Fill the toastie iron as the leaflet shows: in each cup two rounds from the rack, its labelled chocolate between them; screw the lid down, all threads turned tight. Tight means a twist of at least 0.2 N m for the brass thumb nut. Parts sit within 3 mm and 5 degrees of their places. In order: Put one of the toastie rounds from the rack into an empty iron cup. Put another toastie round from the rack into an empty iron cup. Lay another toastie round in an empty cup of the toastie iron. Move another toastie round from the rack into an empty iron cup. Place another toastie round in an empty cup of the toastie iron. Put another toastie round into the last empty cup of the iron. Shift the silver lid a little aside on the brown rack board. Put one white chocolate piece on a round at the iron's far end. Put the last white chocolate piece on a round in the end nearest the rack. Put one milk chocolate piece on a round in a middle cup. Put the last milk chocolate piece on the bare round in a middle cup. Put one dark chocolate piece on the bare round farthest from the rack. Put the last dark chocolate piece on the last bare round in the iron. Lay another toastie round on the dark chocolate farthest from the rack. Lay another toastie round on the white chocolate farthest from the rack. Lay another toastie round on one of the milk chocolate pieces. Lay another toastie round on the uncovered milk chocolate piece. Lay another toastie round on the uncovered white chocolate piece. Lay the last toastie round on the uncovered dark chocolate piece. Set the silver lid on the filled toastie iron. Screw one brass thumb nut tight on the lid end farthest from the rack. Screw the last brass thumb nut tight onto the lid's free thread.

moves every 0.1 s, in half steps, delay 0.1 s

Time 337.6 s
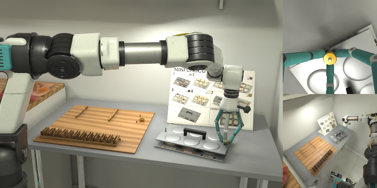C519 R596654546500600500400500506019t500484698i514508699m486508699e544544478

R497494498501636498500
R498494499500636500500
R498494499500636500500
R498494499500636500500
R497494498500634500500
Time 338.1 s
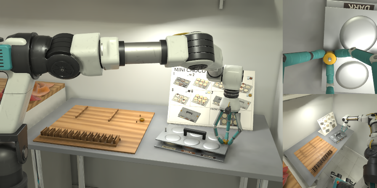C519 R596654546500600500453500588019t500483698i514508699m487508699e544543478

R497494498501634498500i478489491
R498494496501632498500
R498494496501614498500
R498494499500594500500
R498494499500578500500t500513496i481491492m517489493
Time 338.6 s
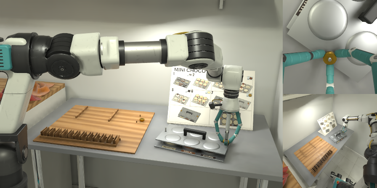C519 R596654546500600500540500591019t500483698i514508699m487509699e544543478

R498494499500572500500
R497494498500570500500t500515495i478491491m518487492
R497494498500566500500t500516494i476491490m519486491
R497494498501550498500
R497494498501532498500t500516495i475492491m518485492
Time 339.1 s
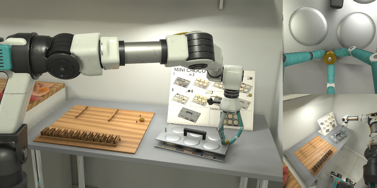C519 R596654546500600500577500564019t500483698i515507699m488510699e544543478

R497494498501518498500
R498494499500512500500
R500494497500510500500
R498494499500512500500
R498494496500518500500
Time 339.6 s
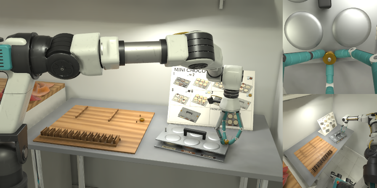C519 R596654546500600500586500552019t500483699i513509699m486508699e544543478

R498494496500526500500
R497494498500532500500i478490491m521487491
R497494498500534500500
R497494498501534498500
R497494498501532498500
